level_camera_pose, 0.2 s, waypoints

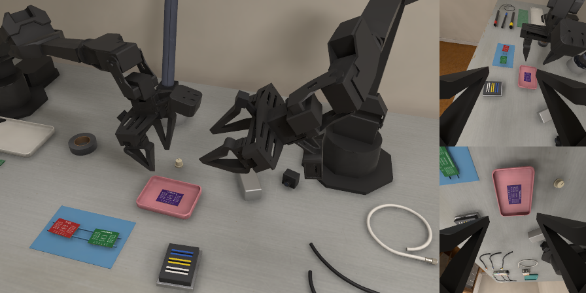R -112 500 570, 21 97 -8, 31 2 95, 66. L -6 377 455, -79 59 19, 21 -5 98, 66. Camera 626, 1 64 77, 100 -1 0
R472625393521597492531502595066 L499594364421559519521495598066

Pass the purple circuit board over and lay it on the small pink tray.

R472623393521597491531502595066
